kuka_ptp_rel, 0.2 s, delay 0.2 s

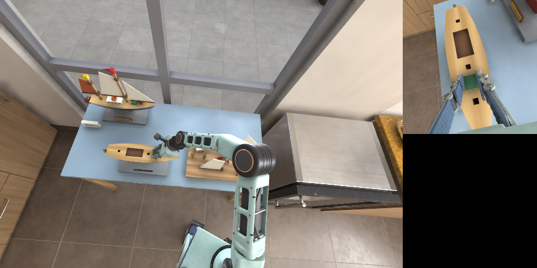R joints -21 57 37 99 8 19 100, 310 526 118, -22 53 -82, 92 39 0, 29. Torso joints 441. Base. Camera 102 232 1076, 41 12 -91, 45 -89 8

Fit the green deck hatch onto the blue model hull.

GRIP(40.8)
